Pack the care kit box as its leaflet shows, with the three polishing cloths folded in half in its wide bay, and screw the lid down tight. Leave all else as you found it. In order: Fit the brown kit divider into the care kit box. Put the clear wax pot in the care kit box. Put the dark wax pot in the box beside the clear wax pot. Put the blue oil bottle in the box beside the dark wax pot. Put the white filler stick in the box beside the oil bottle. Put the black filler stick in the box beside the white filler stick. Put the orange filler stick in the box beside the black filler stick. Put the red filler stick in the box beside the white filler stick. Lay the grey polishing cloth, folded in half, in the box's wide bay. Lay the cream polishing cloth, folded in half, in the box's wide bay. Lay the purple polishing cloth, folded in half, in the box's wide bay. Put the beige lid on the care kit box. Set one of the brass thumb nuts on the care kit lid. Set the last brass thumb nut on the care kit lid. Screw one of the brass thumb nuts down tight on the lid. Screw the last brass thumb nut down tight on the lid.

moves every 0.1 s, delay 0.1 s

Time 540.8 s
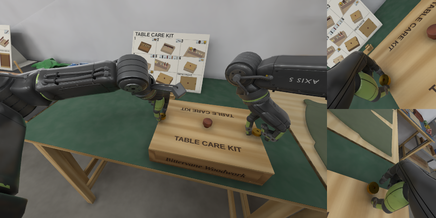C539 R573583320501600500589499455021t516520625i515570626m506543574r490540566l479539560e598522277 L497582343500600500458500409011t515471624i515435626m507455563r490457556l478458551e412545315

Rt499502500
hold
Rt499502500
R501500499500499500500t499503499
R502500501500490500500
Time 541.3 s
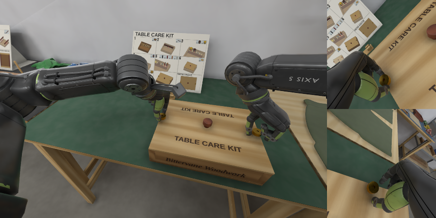C539 R573583320501600500589499455020t516521625i515570626m506543574r490540566l479539560e597521276 L497582343500600500458500409011t515471624i515435626m507455563r490457556l478458551e412545315

R503500504500477500500t499503499
R503500505500471500500
R502499505500470500500t499502500
R501499504500470500500
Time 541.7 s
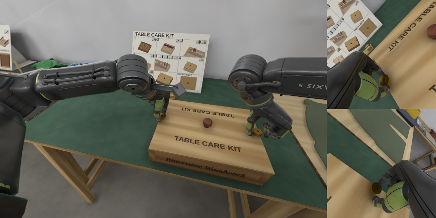C539 R574583322500600500599500488018t515524624i515570626m506543574r490540566l479539560e600521274 L497582343500600500458500409011t515471624i515435626m507455563r490457556l478458551e412545315

R500499503500470500500
R499500502500469500500
R500500502500470500500t500499500
R500500501500471500500
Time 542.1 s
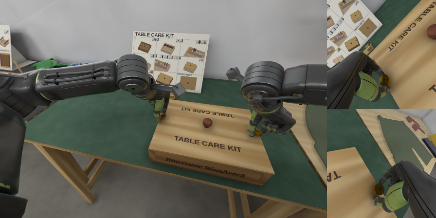C539 R574583324501600500594499534016t515526624i515570626m506543574r490540566l479539560e606521268 L497582343500600500458500409011t515471624i515435626m507455563r490457556l478458551e411545315

R500500500500480500500
Rt499498500
R500499500
R501499500t499498500
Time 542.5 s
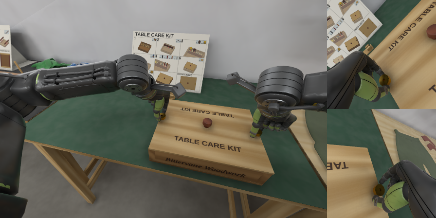C539 R574583325501600500583499555017t515525624i515570626m506543574r490540566l479539560e612523263 L497582343500600500458500409011t515471624i515435626m507455563r490457556l478458551e411545315

hold
hold
R500499499
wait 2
Rt501504501i500495500
hold
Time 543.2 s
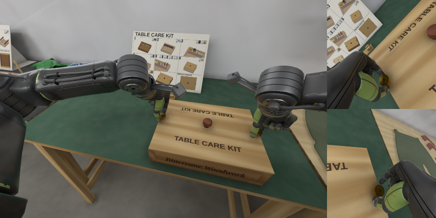C539 R574583325501600500584499555019t515523624i515570626m506543574r490540566l479539560e612523263 L497582343500600500458500409011t515471624i515435626m507455563r490457556l478458551e411545315

Rt501505500i500495500
Ri500494500
Rt500502499i500494500
Ri500494500
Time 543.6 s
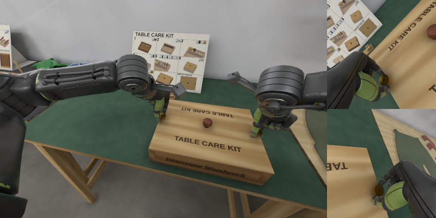C539 R574583325500600500584499555013t515525625i515564626m506543574r490540566l479539560e612523263 L497582343500600500458500409011t515471624i515435626m507455563r490457556l478458551e411545315

R500500499t500506499i500496499
R500501499t501512498i501492497m500500498r500501498l500500498
Rt501516496i502487495m500500497r500500497
Rl501500497
Rt501516496i502487496m500500497r500500497
R500500499m500500497r500500497l501501498
Rm500500497l500500498
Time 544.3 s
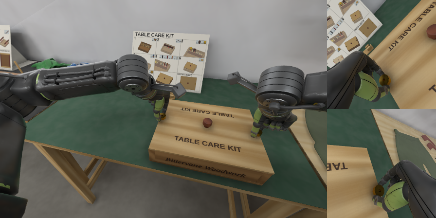C539 R574583325500600500584500555012t515526624i515562625m506544571r490540563l479539557e612523263 L497582343500600500458500409011t515471624i515435626m507455563r490457556l478458551e412545315

Rm500500497r500500497l500500498
R500501499
Rm500500497r500501497l500501498
hold
R500500499m500500497r500501498l500501498
hold
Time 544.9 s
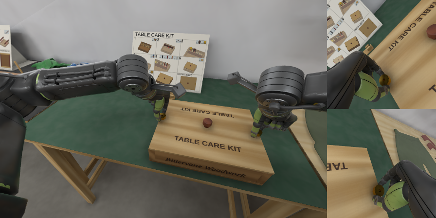C539 R574583325500600500584500555012t515526624i515562625m507544566r490541558l479541553e612523263 L497582343500600500458500409011t515471624i515435626m507455563r490457556l478458551e412546315

hold
R500501499m500501498r500501499l500501498
hold
hold
Rr499501499
R500501499500500500500
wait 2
R500500499500501500500
R500501499500505500500
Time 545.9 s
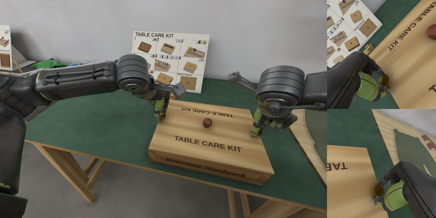C539 R574583325500600500584500555012t515526624i515562625m507545563r490543556l478542550e612523263 L497582343500600500458500409011t515471624i515435626m507455563r490457556l478458551e412545315

R500501500500509499500
R500500500500511499500
R500500499500511500500
R500501499501511500500
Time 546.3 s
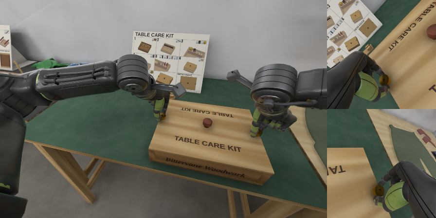C539 R574583325500600500590500545012t513526624i515562625m507545563r490543556l478542550e610523265 L497582343500600500458500409011t515471624i515435626m507455563r490457556l478458551e412545315

R500501499501511499500t505516497
R500501499500511499500
R500501499500511500500t508515497
R500501499500510500500
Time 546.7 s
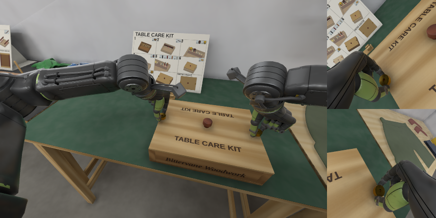C539 R574583325500600501596500530012t510527624i516562625m507545563r490543556l478542550e607522268 L497582343500600500458500409011t515471624i515435626m507455563r490457556l478458551e412545315

R500500499500507500500t510515496
R500499499500499500500
Rt511516496
hold
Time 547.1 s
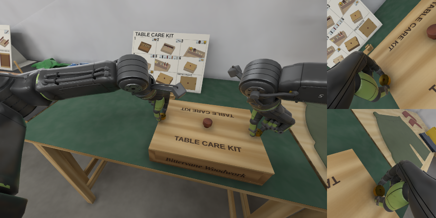C539 R574583325500600500597500523012t510527624i516562625m507545563r490543556l478542550e606522269 L497582343500600500458500409011t515471624i515435626m507455563r490457556l478458551e412545315

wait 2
Rt509513497i501490497
Rt503505499i500496499
Rt500499500i500501500
Rt500497500i500503500
Rt501495500i500505500
Rt503495500i500508500m500500502r500498503l500499501
